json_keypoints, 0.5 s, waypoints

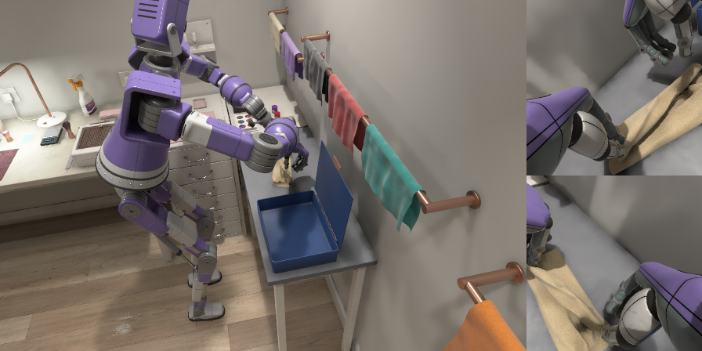R 469 0 799, -34 0 -94, 91 25 -33, 18, tips 15 30 124, 21 63 126, 4 64 126, -13 64 122. L 447 158 778, -5 -1 -100, -96 26 5, 0, tips 14 -40 125, 21 -52 126, 4 -49 125, -13 -47 122. Base. Camera 232 -1137 1757, 8 75 -65, 99 -16 -6
{"right": {"points": [510.4, 0.5, 911.5, 452.0, -4.5, 805.1, 486.9, 4.9, 792.4], "thumb": [15.3, 30.1, 124.2], "index": [21.2, 63.0, 125.5], "middle": [3.9, 63.7, 125.7], "ring": [-12.8, 63.9, 121.9]}, "left": {"points": [453.2, 158.4, 897.5, 437.5, 160.3, 778.1, 456.8, 155.0, 777.2], "thumb": [14.2, -39.6, 125.5], "index": [21.3, -51.7, 126.1], "middle": [4.0, -48.6, 125.4], "ring": [-12.5, -47.2, 121.7]}, "base": [0.0, 0.0, 0.000]}

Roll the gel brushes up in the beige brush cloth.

{"right": {"points": [510.3, 0.6, 911.6, 452.0, -4.4, 805.1, 486.8, 4.9, 792.5], "thumb": [15.2, 29.5, 124.3], "middle": [3.9, 64.6, 125.4]}, "left": {"points": [438.8, 162.9, 894.5, 428.7, 165.3, 774.5, 447.7, 159.1, 774.5], "thumb": [15.3, -49.0, 122.7], "index": [20.5, -44.6, 124.1], "middle": [4.3, -47.0, 124.6], "ring": [-12.5, -47.1, 121.7]}, "base": [0.0, -0.1, 0.000]}
